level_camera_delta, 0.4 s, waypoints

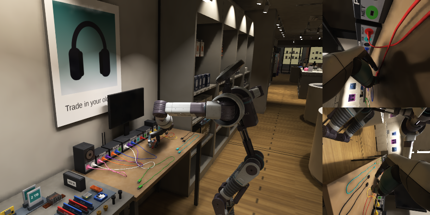R 423 697 2187, -75 66 -8, 0 -11 -99, 16, tips 21 33 153, 23 84 155, 9 54 92. L -68 818 1887, -11 67 -74, 99 12 -4, 9, tips 18 -37 153, 24 -80 155, 8 -54 93. Base. Camera 835, 0 24 97, 100 -1 0

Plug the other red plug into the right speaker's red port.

R499500500500500500501t500500500i500500500m500500500 L500504498500500500497t504496501i500504500m500500500 B500500500
